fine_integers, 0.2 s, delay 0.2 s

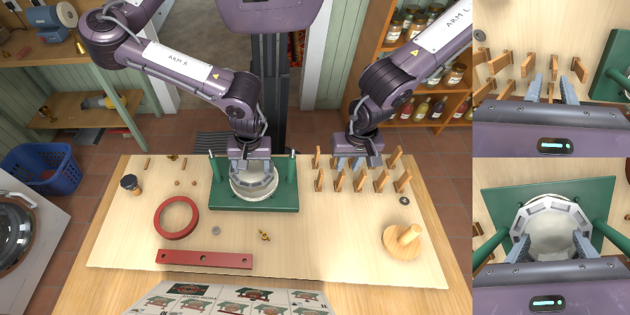R 411 -55 113, 0 0 -100, -1 -100 0, 74. L 407 210 120, -1 0 -100, 1 -100 0, 30. Base. Camera 832 -1 728, -60 -13 -79, -7 99 -11
41117,-5463,11327,31376,-163,0,7401,40707,20960,11975,-31407,-105,79,3020,0,0,0

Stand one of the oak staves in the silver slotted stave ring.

39926,-4782,8401,31390,-130,-43,7765,40744,20978,11988,-31414,-129,77,3020,0,-7,2
